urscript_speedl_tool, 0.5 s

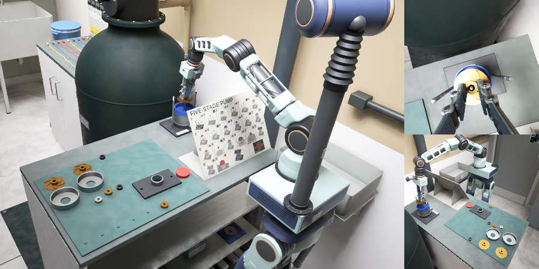R -15 792 1560, -14 97 18, 78 0 62, 23. Base. Camera 974, 5 55 84, 100 -8 0

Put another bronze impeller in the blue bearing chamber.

speedl(in_tool([-0.021, 0.000, 0.085, 0.00, 0.00, 0.00]), a=5)
rq_move(231)
set_base([0.000, 0.000, 0.000])
